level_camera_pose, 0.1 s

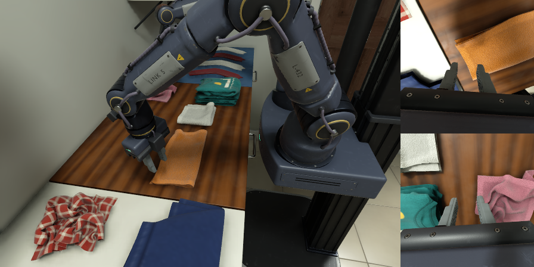R -133 413 973, 2 100 -5, -98 3 20, 34. L -128 454 473, 12 99 12, 56 -17 81, 34. Base. Camera 1349, -2 61 80, 100 3 0
R467603493502600495402503520034 L468614368512599512556483581034 B500500500

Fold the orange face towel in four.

R467604502498600496402499520034 L470616368510599514545483588034
